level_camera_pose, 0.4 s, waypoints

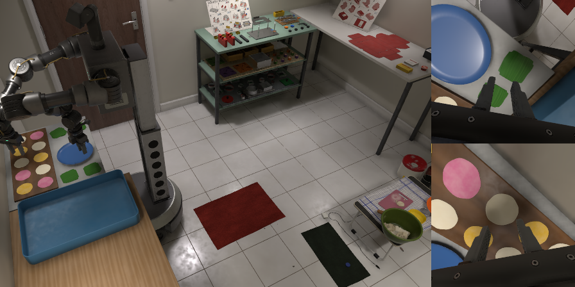R -1062 1291 1340, 0 100 0, -98 0 19, 46. L -697 1253 1320, 0 100 0, 77 0 -64, 29. Base. Camera 1376, 0 67 74, 100 -1 0
R234823585500600500402500519046 L326813580500600500577500436029 B500500500

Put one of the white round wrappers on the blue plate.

R234828582500600500402500520046 L333826575500600500599500513029
